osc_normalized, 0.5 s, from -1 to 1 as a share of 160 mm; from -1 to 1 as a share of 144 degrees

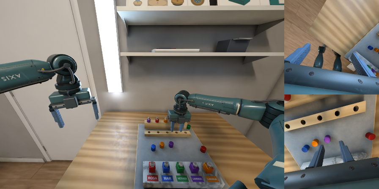R 424 -399 134, 0 0 -100, -42 -91 0, 40. L 492 62 305, 0 0 -100, 0 -100 0, 110. Base. Camera 114 -38 546, 84 -37 -40, -41 -91 0

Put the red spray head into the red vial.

[0.699, 0.083, -0.001, 0.000, 0.000, 0.000, 0.27, 0.000, 0.000, 0.000, 0.000, 0.000, 0.000, -1.00, 0.000, 0.000, 0.000]
